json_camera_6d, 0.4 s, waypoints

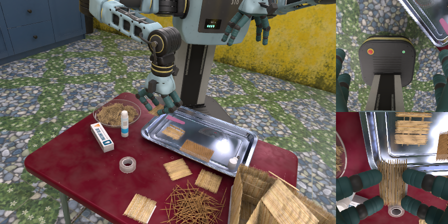R -32 1 731, -11 82 56, 85 36 -38, 20, tips 19 -18 108, 19 18 109, -19 18 109, -19 -18 109. L 253 -237 777, -9 82 56, -95 10 -30, 112, tips 19 66 131, 19 -66 131, -19 -66 131, -19 66 131. Camera 514, 9 -82 -56
{"right": {"position": [-0.032, 0.001, 0.731], "rotation": [0.514, -0.433, 0.741, 0.851, 0.364, -0.378], "gripper": 0.020, "thumb": [0.019, -0.018, 0.108], "index": [0.019, 0.018, 0.109], "middle": [-0.019, 0.018, 0.109], "ring": [-0.019, -0.018, 0.109]}, "left": {"position": [0.253, -0.237, 0.777], "rotation": [0.298, 0.564, -0.770, -0.950, 0.098, -0.296], "gripper": 0.112, "thumb": [0.019, 0.066, 0.131], "index": [0.019, -0.066, 0.131], "middle": [-0.019, -0.066, 0.131], "ring": [-0.019, 0.066, 0.131]}}

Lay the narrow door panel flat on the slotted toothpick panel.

{"right": {"position": [-0.019, 0.040, 0.773], "rotation": [0.532, -0.434, 0.727, 0.841, 0.367, -0.397], "gripper": 0.005, "thumb": [0.019, -0.015, 0.107], "index": [0.019, 0.012, 0.105], "middle": [-0.019, 0.012, 0.105], "ring": [-0.019, -0.012, 0.105]}, "left": {"position": [0.253, -0.237, 0.777], "rotation": [0.297, 0.564, -0.770, -0.950, 0.097, -0.296], "gripper": 0.112, "thumb": [0.019, 0.066, 0.131], "index": [0.019, -0.066, 0.131], "middle": [-0.019, -0.066, 0.131], "ring": [-0.019, 0.066, 0.131]}}
